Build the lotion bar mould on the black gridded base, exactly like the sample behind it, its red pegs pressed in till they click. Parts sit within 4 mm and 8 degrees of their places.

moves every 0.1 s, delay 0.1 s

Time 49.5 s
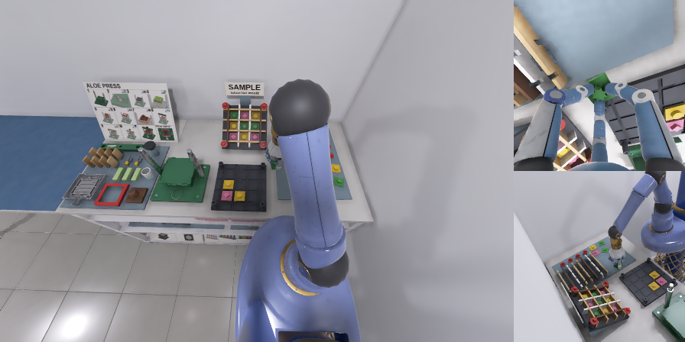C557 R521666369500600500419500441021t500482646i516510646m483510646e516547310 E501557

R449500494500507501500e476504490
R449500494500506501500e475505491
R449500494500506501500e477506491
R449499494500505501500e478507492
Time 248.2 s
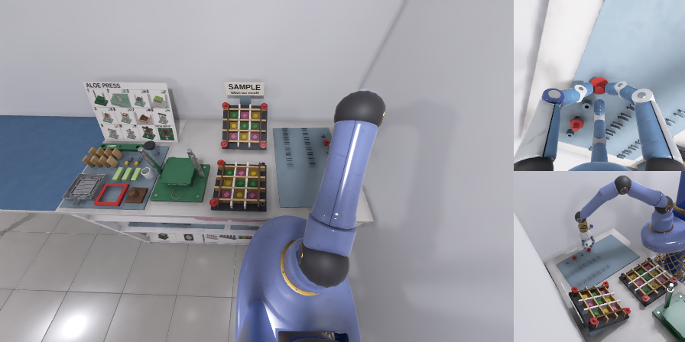C557 R595672383500600500400500503018t500482646i515508646m485508646e555564329 E501557

R500508500
R500505500
hold
hold
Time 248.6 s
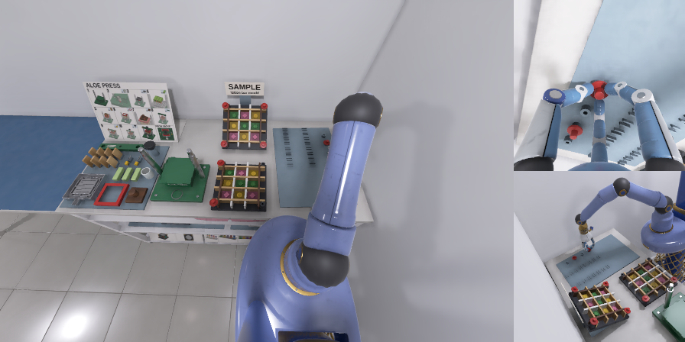C557 R595675383500600499400500503021t500481647i516509646m484509646e555566331 E501557

R500500501
hold
R500500500t500503500i498499500m502499500
Rt500505500i496498500m504498500
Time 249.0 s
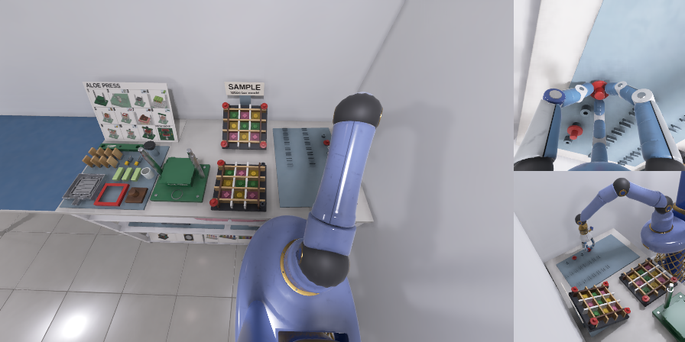C557 R595675383500600499400500503021t500481647i516509646m483509646e555566331 E501557

Rt500505500i496498500
Rt500505500i496498500m504498500
Rt500505500i496498500m504498500
Rt500502499i498499499m502499499
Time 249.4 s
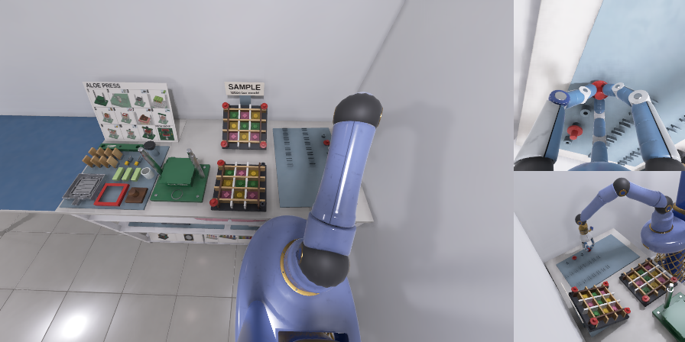C557 R595675383500600499400500503013t500487647i513507647m487508647e555566331 E501557

Rt500506497i493496496m507496496
Rt500510494i488493492m512492492
Rt500511494i486492492m514492492
Rm513492492
hold
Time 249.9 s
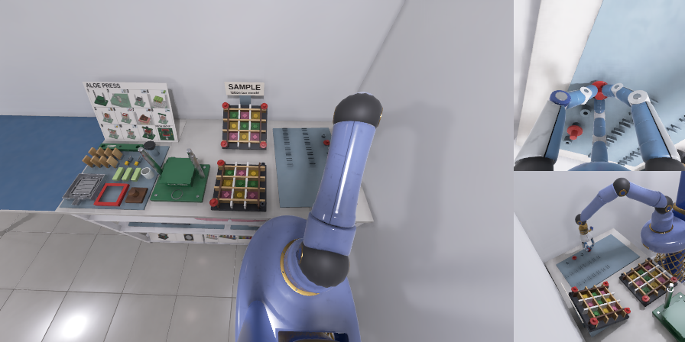C557 R595675383500600499400500503010t500488646i511507646m488507646e555566331 E501557

hold
R500494500
R500487500
R499475499
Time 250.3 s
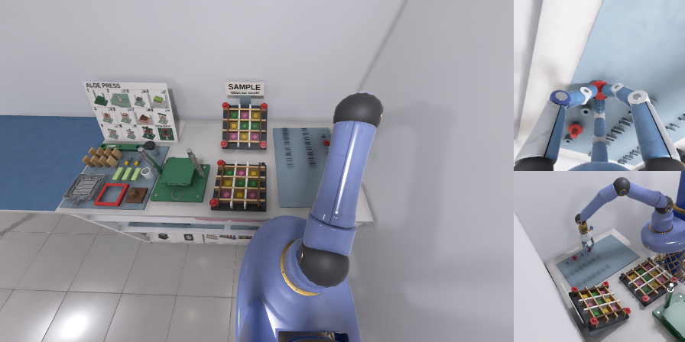C557 R595674383500600499400500503010t500488646i511507646m488507646e555566330 E501557

R496467497
R482471488e484477484
R468481478e476472479
R459491472e476473477
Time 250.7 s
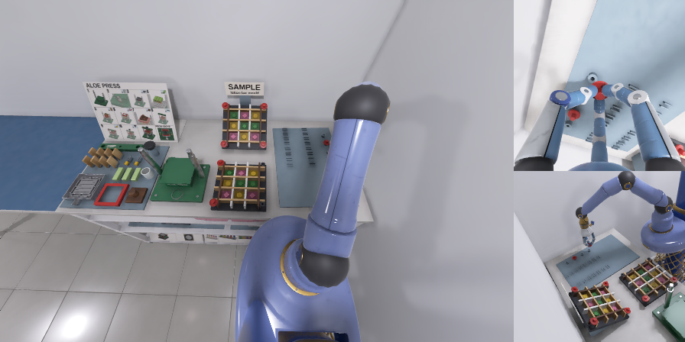C557 R590662380500600500400500503010t500488646i511507646m488507646e551558325 E501557

R457497470e477476476
R456500470e478479476
R456500470e480481475
R456500470e482483475
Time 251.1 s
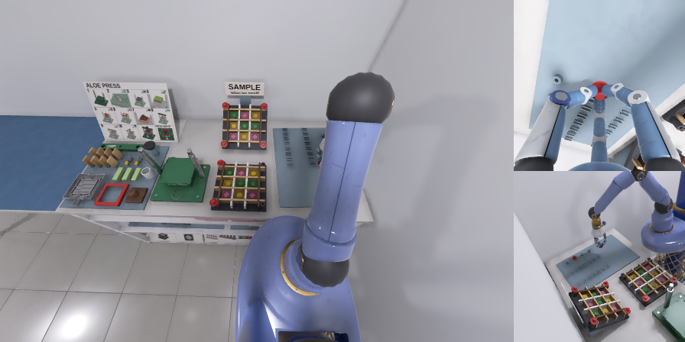C557 R571661367501600500400501503010t500488646i511506646m488507646e541547314 E501557

R456500470499500501500e484484474
R456500470e485486474
R456500470
R456500471
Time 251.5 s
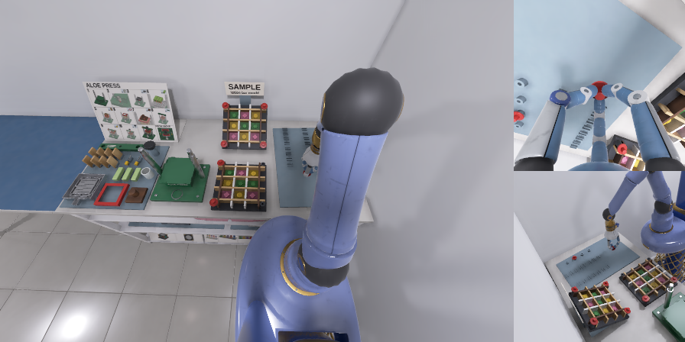C557 R555661355500600500400500503010t500488646i511506646m488507646e534540302 E501557

R456500471
R455500470
R456500470500500501500
R456499471
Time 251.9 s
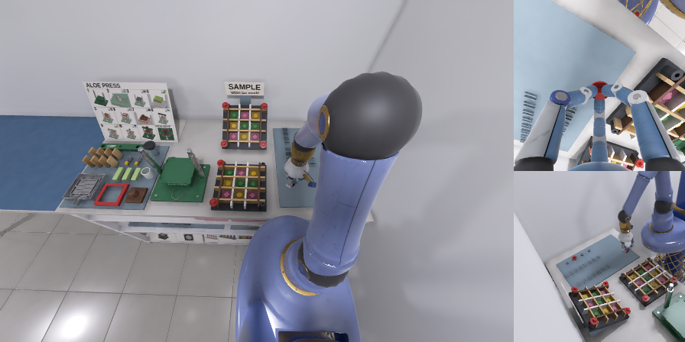C557 R536661342501600500400501503010t500488646i511506646m488507646e530535291 E501557

R456499470
R457500471
R459500472
R465502476
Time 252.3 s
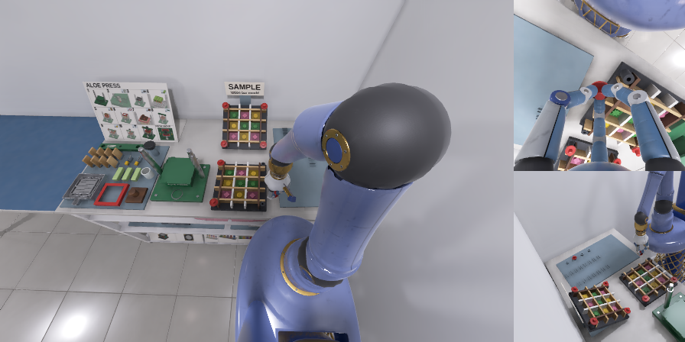C557 R515661327501600501400501503010t500488646i511506646m488507646e528532281 E501557

R472505482
R483508490
R492508495t500509495i487495493
hold
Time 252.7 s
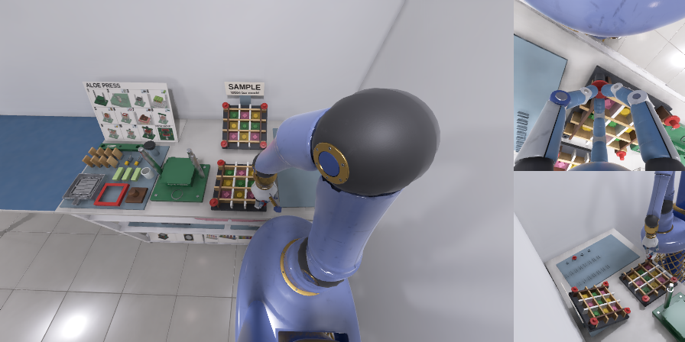C557 R505663320501600500400501503009t500488646i511506646m488507646e525533280 E501557

R500501500
hold
hold
hold
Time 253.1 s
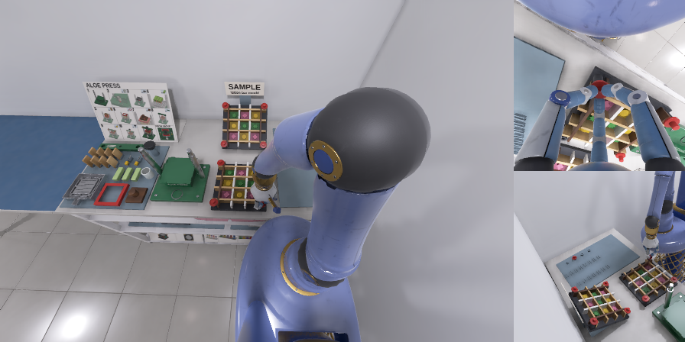C557 R505664320500600500400500503010t500488646i511506646m488507646e524533281 E501557

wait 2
R500500501
R501501503499500500500
R502503503
R501504501
R500504500
